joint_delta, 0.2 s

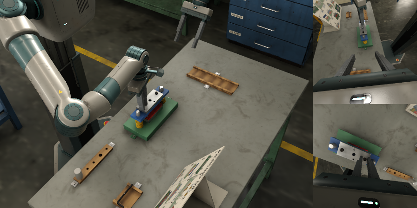R joints 64 24 -88 118 -116 93 81, 450 -42 126, 0 0 -100, 22 -98 0, 18. L joints 81 75 -100 117 -63 52 -66, 465 282 239, -2 -64 -77, -100 4 0, 79. Torso joints 896. Base. Camera 1090 -808 1214, -40 54 -74, 84 55 -6

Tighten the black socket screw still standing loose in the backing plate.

R549499444500526452167500 L501501501501501501501500 T499 B500500500
